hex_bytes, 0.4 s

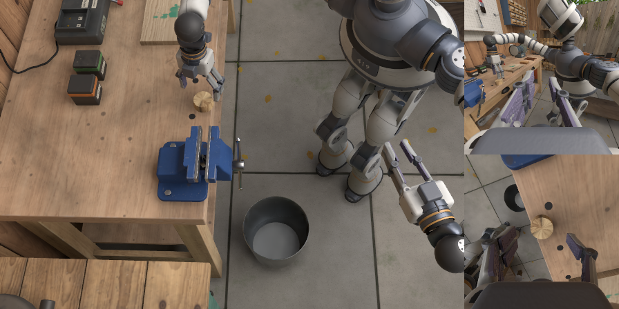R -178 1131 756, -2 100 -6, -93 0 36, 90. L 263 954 459, -30 6 95, 96 1 30, 27. Camera 2064, -7 90 44, 100 8 0

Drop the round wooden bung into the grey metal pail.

8037FE84B7FB8078004048008017FF800800800C55
